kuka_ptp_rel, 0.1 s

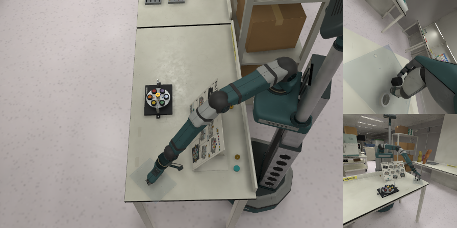R joints -46 85 56 -2 -26, 559 517 922, 27 -10 -96, 39 92 1, 19, tips 15 23 124, 15 71 126, 7 43 74. Torso joints 899. Base. Camera 191 1030 2565, 21 -48 -85, -95 -31 -6

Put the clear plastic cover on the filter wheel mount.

PTP_REL {A1 0.25, A2 0.26, A3 -0.87, A4 1.36, A5 5.33}
GRIP(19.4)
